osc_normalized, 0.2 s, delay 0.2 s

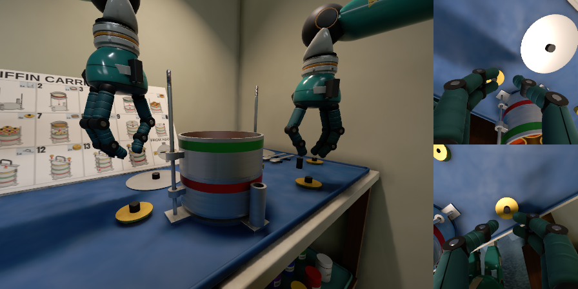R 421 -344 90, 0 0 -100, -26 -97 0, 20, tips 0 -19 145, 12 18 146, -12 18 146. L 489 11 107, 0 0 -100, 70 -71 0, 20, tips 0 19 146, 12 -18 147, -12 -19 146. Base. Head -22 9. Camera 186 -34 152, 92 -36 -16, -37 -93 0

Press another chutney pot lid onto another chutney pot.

[0.001, 0.003, -0.151, 0.000, 0.000, 0.000, 0.68, 0.000, 0.000, 0.000, 0.000, 0.000, 0.000, 0.000, 0.000, 0.000, 0.000, 0.000, 0.000, 0.000, 0.000, 0.000, 0.67, 0.000, 0.000, 0.000, 0.000, 0.000, 0.000, 0.000, 0.000, 0.000, 0.000, 0.000, 0.000, 0.000, 0.000]
